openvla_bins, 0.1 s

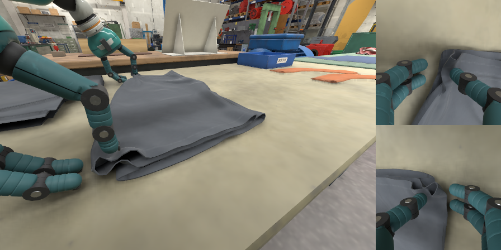R -106 32 139, 38 65 66, -78 60 -15, 29, tips 0 -23 146, 12 22 147, -12 22 147. L -218 -187 496, 29 52 80, 77 -62 12, 29, tips 0 24 146, 12 -22 147, -12 -24 147. Base. Head 2 32. Camera 133, 0 -85 -53

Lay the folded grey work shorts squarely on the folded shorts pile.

125 127 126 126 125 133 67 128 125 128 128 131 128 128 131 128 125 128 125 125 125 133 68 128 131 128 128 124 128 128 125 128 128 128 128 128 128
